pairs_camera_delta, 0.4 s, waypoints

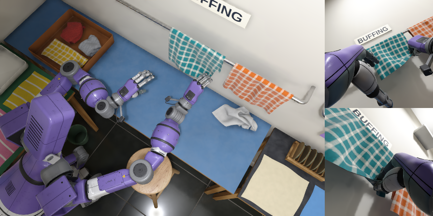R 196 -140 1174, 69 -59 42, 13 -46 -88, 0, tips 16 44 125, 22 52 126, 4 47 126, -12 47 121. L -68 -110 1195, 71 -34 61, -36 56 74, 92, tips 15 7 124, 21 -100 125, 4 -100 125, -12 -101 121. Base. Camera 2126, 1 -35 -93

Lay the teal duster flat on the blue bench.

R: thumb thumb_x=+4 thumb_y=+37 thumb_z=-22 index index_x=-4 index_y=-23 index_z=-12 middle middle_x=+2 middle_y=-12 middle_z=-7 ring ring_x=+0 ring_y=+1 ring_z=+0 | L: position x=+15 y=-68 z=+20 rotation rx=+2.5 ry=+3.5 rz=-0.2 grip=-1 thumb thumb_x=+0 thumb_y=+0 thumb_z=+0 index index_x=+0 index_y=+0 index_z=+0 middle middle_x=+0 middle_y=+0 middle_z=+0 ring ring_x=+0 ring_y=+0 ring_z=+0 | base forward=+0 left=+0 turn_left=+0.0
